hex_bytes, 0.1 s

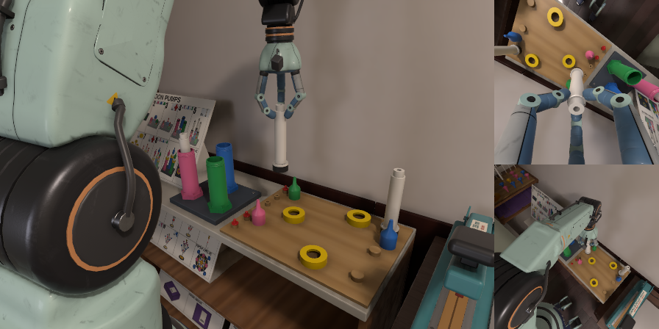R 68 165 679, 0 100 -1, -78 0 63, 22, tips 0 -19 145, 17 9 145, -16 9 145. Base. Camera 448, -2 40 92, 100 5 0

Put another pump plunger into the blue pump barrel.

7EC9267AE800800800F31800800800800800800809813804800800800
